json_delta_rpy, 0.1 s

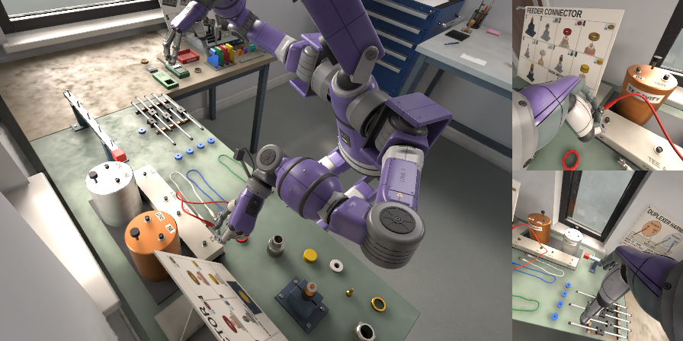R 472 -292 315, -2 14 -99, 99 14 0, 96, tips 15 -12 123, 21 106 124, 4 106 125, -13 107 122. L 570 156 95, 53 -26 -81, -45 -89 0, 2, tips 18 -34 106, 19 -57 108, 6 -45 62, -10 -43 55. Base. Camera 713 503 720, -38 -57 -73, -88 45 11

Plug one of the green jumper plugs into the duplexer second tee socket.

{"left": {"position": {"x": -12.8, "y": -5.5, "z": -2.4}, "rotation": {"roll": 2.6, "pitch": 4.3, "yaw": -3.2}, "grip": 0.00}}
